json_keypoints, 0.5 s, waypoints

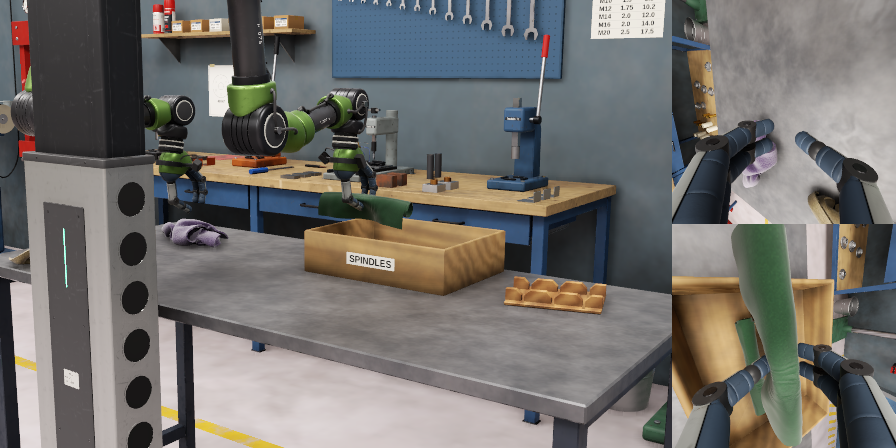R 517 -193 170, 55 0 -84, 84 1 55, 23, tips 0 -20 145, 12 20 147, -12 20 147. L 340 203 147, 50 0 -87, -87 0 -50, 23, tips 0 21 145, 12 -19 147, -12 -19 147. Base. Camera -1110 -1339 458, 79 59 -17, 60 -80 0
{"right": {"points": [451.7, -192.7, 270.6, 499.2, -192.8, 158.3, 535.1, -192.5, 181.7], "thumb": [0.0, -19.5, 145.4], "index": [11.5, 20.4, 146.8], "middle": [-11.5, 20.4, 147.4]}, "left": {"points": [280.0, 202.9, 250.9, 320.9, 202.7, 136.1, 358.2, 202.9, 157.4], "thumb": [0.0, 20.9, 145.2], "index": [11.5, -19.2, 146.8], "middle": [-11.5, -19.3, 146.7]}, "base": [0.0, 0.0, 0.000]}

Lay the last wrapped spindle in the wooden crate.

{"right": {"points": [451.0, -192.7, 272.2, 504.9, -192.7, 164.1, 528.2, -192.6, 179.3], "thumb": [0.0, 13.5, 128.2], "index": [11.5, -6.0, 135.3], "middle": [-11.5, -7.4, 135.6]}, "left": {"points": [279.6, 203.0, 251.0, 320.2, 202.8, 136.0, 358.3, 202.9, 157.7], "thumb": [0.0, 21.1, 145.7], "index": [11.5, -19.5, 146.9], "middle": [-11.5, -19.5, 147.0]}, "base": [4.5, -21.7, 0.000]}
